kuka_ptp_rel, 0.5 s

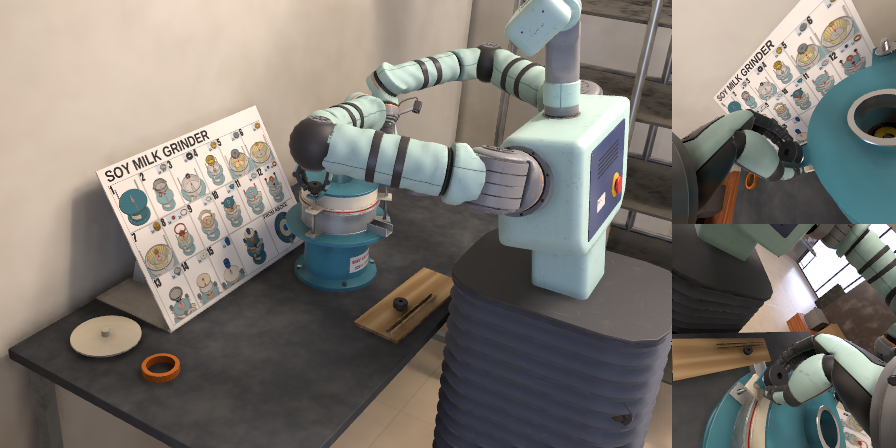R joints 92 54 -75 101 148 -78 -42, 429 -55 264, 1 0 -100, -53 85 0, 27, tips 13 19 105, 20 59 105, 5 57 106. L joints 97 50 -80 113 95 -112 143, 520 102 263, -1 -1 -100, -93 -38 1, 28, tips 12 -19 105, 20 -59 106, 6 -60 106. Torso joints 215. Base. Camera -315 1410 978, 45 -76 -46, -85 -53 5

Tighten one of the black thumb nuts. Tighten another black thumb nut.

R: PTP_REL {A1 9.88, A2 10.74, A3 -13.89, A4 22.11, A5 -51.19, A6 32.45, A7 72.53}
R: GRIP(9.9)
R: SET_thumb({thumb_x 2.3, thumb_y 19.1, thumb_z -6.3})
R: SET_index({index_x -1.0, index_y -7.7, index_z -2.1})
R: SET_middle({middle_x -0.5, middle_y -8.4, middle_z -2.7})
L: PTP_REL {A1 -16.50, A2 10.45, A3 16.68, A4 0.84, A5 -8.67, A6 38.17, A7 -81.11}
L: GRIP(9.2)
L: SET_thumb({thumb_x 1.1, thumb_y -20.3, thumb_z -6.4})
L: SET_index({index_x -1.2, index_y 10.6, index_z -3.0})
L: SET_middle({middle_x -0.5, middle_y 10.6, middle_z -3.5})
